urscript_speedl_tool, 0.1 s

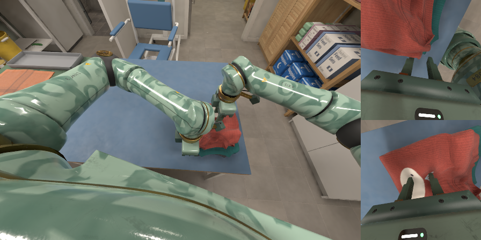R 159 433 273, 0 100 -1, -4 -1 -100, 40. L 30 438 142, 0 100 1, -3 1 -100, 32. Base. Camera 1300, 0 87 50, 100 0 0

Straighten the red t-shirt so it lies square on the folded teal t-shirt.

speedl(in_tool([0.000, -0.002, -0.016, 0.00, 0.00, 0.00]), a=5) # right
rq_move(161) # right
speedl(in_tool([-0.010, -0.002, -0.013, 0.00, 0.00, 0.00]), a=5) # left
rq_move(180) # left
set_base([0.000, 0.000, 0.00])
